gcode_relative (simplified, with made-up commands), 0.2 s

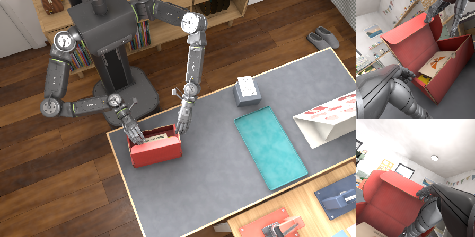R 610 -118 154, 75 16 -64, 66 -17 73, 81, tips 12 -11 103, 17 89 104, 3 88 105, -10 89 102, -24 88 85. L 625 71 75, 4 -30 -95, -77 60 -23, 81, tips 13 11 103, 18 -89 104, 4 -88 105, -11 -90 102, -23 -87 86. Base. Camera 1031 -222 1440, -30 21 -93, 53 85 3

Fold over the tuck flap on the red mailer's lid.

T2 M100 (middle) 0.0 -1.4 0.3
